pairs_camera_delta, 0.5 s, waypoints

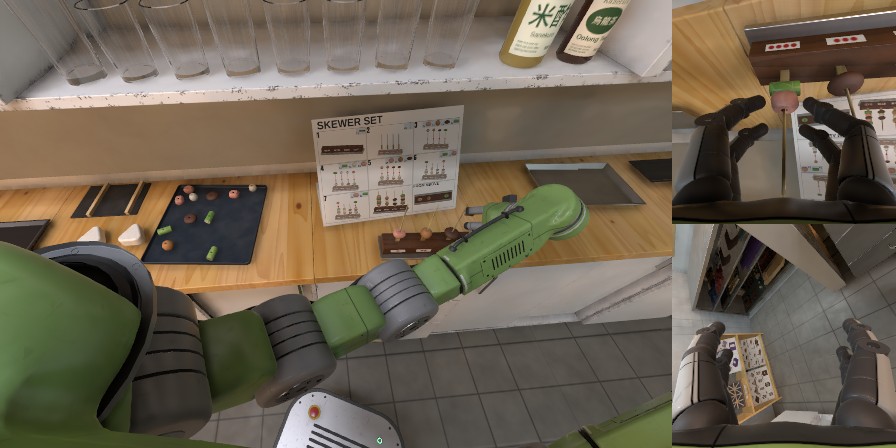R 640 429 378, 43 89 14, -70 23 68, 126, tips 18 -74 147, 18 74 147, -18 74 147, -18 -74 147. L 379 -7 711, 6 5 100, -99 -9 7, 41, tips 18 28 146, 18 -28 147, -18 -27 146, -18 27 146. Base. Head 19 52. Camera 663, 0 -61 -79

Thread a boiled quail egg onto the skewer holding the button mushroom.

R: position x=-1 y=+0 z=+0 rotation rx=+0.5 ry=-0.1 rz=-0.1 thumb thumb_x=+0 thumb_y=+0 thumb_z=+0 index index_x=+0 index_y=+0 index_z=+0 middle middle_x=+0 middle_y=+0 middle_z=+0 ring ring_x=+0 ring_y=+0 ring_z=+0 | L: position x=-25 y=+29 z=-84 rotation rx=+2.8 ry=-0.9 rz=-3.8 grip=-7 thumb thumb_x=+0 thumb_y=-2 thumb_z=+1 index index_x=+0 index_y=+3 index_z=+0 middle middle_x=+0 middle_y=+1 middle_z=+1 ring ring_x=+0 ring_y=-1 ring_z=+1 | base forward=+0 left=+0 turn_left=+0.0 | head pan=+0.1 tilt=+0.0
